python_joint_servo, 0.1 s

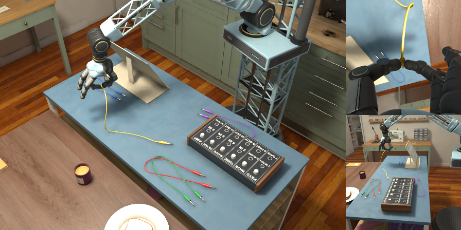R joints -2 52 -12 69 2 57 3, 908 -106 204, 5 -14 -99, 99 -16 7, 5, tips 0 -17 159, 30 95 176, 0 11 161, -30 94 176. Torso joints 591. Base. Camera 1332 1197 1325, -38 -60 -70, -84 54 0
arm.servo_j([-0.032, 0.903, -0.208, 1.200, 0.033, 0.986, 0.053])
arm.gripper.move(0.005)
arm.move_thumb(0.000, -0.017, 0.159)
arm.move_index(0.030, 0.095, 0.176)
arm.move_middle(0.000, 0.011, 0.161)
arm.move_ring(-0.030, 0.094, 0.176)
torso.move(0.591)
base.move(0.000, 0.000, 0.000)

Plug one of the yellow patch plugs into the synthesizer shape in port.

arm.servo_j([-0.060, 0.833, -0.192, 1.319, 0.099, 0.958, 0.156])
arm.gripper.move(0.000)
arm.move_thumb(0.000, 0.001, 0.147)
arm.move_index(0.030, 0.094, 0.176)
arm.move_middle(0.000, -0.017, 0.141)
